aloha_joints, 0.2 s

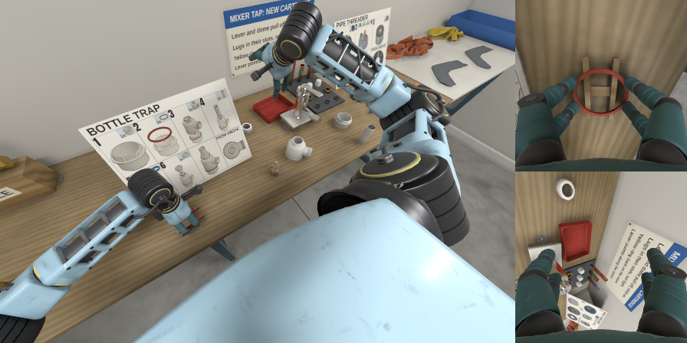R joints 37 72 -19 120 50 -86 26, 535 -398 1131, 67 -23 -71, 74 18 64, 112, tips 19 -66 131, 19 66 131, -19 66 131, -19 -66 131. L joints 53 26 -76 107 -123 95 -102, 382 42 869, 0 -1 -100, -100 -5 0, 57, tips 20 36 131, 19 -37 131, -19 -37 131, -19 37 131. Torso joints 739. Base. Head -36 58. Camera 109 -43 1425, 43 -32 -84, -59 -81 0
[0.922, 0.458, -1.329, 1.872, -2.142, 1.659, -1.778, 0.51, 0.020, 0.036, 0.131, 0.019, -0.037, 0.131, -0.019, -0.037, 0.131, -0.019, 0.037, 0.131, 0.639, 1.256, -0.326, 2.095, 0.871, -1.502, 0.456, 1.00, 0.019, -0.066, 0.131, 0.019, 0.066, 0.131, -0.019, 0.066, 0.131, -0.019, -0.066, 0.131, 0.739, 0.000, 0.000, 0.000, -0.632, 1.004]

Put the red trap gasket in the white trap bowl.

[0.922, 0.457, -1.328, 1.872, -2.142, 1.660, -1.778, 0.38, 0.018, 0.006, 0.122, 0.019, 0.009, 0.113, -0.019, 0.009, 0.113, -0.019, -0.009, 0.113, 0.641, 1.255, -0.326, 2.096, 0.872, -1.504, 0.456, 1.00, 0.019, -0.066, 0.131, 0.019, 0.066, 0.131, -0.019, 0.066, 0.131, -0.019, -0.066, 0.131, 0.739, 0.000, 0.000, 0.000, -0.632, 1.004]
